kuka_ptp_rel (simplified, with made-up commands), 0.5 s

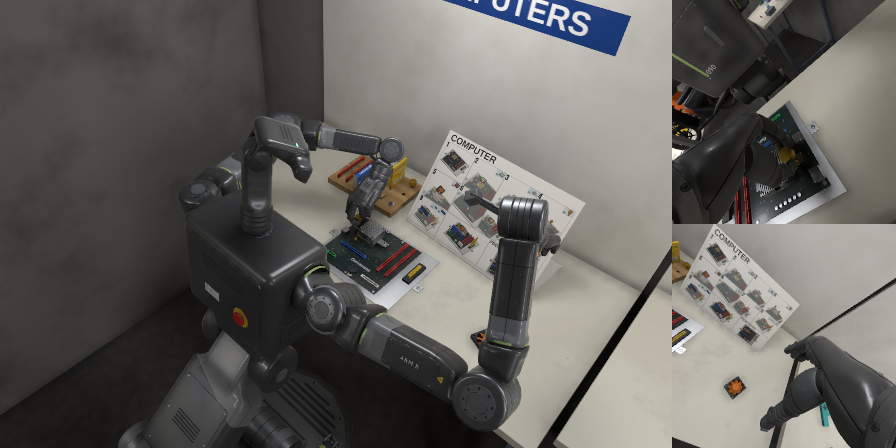R joints 150 86 -86 107 97 -107 22, 342 -444 334, 0 0 -100, 100 0 0, 96, tips 15 -12 123, 21 106 124, 4 106 125, -13 107 122, -28 104 102. L joints 101 14 -95 74 126 -106 -119, 440 52 66, 0 0 -100, 100 -4 0, 17, tips 17 -30 124, 25 -62 125, 7 -63 125, -10 -43 56, -22 -42 51. Torso joints 204. Base. Camera -424 -666 1110, 53 49 -69, 69 -72 1

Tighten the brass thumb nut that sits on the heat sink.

R: PTP_REL {A1 0.09, A2 -0.07, A3 0.07, A4 0.04, A5 0.05, A6 -0.11, A7 0.11}
L: PTP_REL {A1 3.28, A2 -2.96, A3 -5.06, A4 -0.22, A5 -0.10, A6 -1.78, A7 -11.11}
L: GRIP(2.8)
